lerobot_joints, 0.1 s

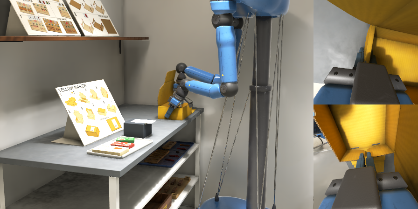R joints -12 -3 113 0 -109 -79, 402 -145 73, 2 0 -100, 100 1 2, 9. L joints -29 -15 110 -16 -69 32, 418 90 26, 51 0 -86, 1 -100 0, 14. Torso joints 782. Base. Camera -305 2378 492, 32 -93 -16, -94 -33 0
{"right_j1.pos": -12.3, "right_j2.pos": -2.9, "right_j3.pos": 112.7, "right_j4.pos": -0.4, "right_j5.pos": -109.2, "right_j6.pos": -78.6, "right_grip.pos": 10, "left_j1.pos": -29.2, "left_j2.pos": -15.1, "left_j3.pos": 110.0, "left_j4.pos": -15.7, "left_j5.pos": -68.6, "left_j6.pos": 32.2, "left_grip.pos": 15, "t1.pos": 782.0, "forward.pos": 0.0, "left.pos": 0.0, "turn_left.pos": 0.0}

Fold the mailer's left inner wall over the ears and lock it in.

{"right_j1.pos": -11.9, "right_j2.pos": -2.6, "right_j3.pos": 110.9, "right_j4.pos": 0.0, "right_j5.pos": -108.8, "right_j6.pos": -78.8, "right_grip.pos": 11, "left_j1.pos": -29.6, "left_j2.pos": -15.2, "left_j3.pos": 106.3, "left_j4.pos": -17.2, "left_j5.pos": -63.9, "left_j6.pos": 33.9, "left_grip.pos": 12, "t1.pos": 779.9, "forward.pos": 0.0, "left.pos": 0.1, "turn_left.pos": 0.0}
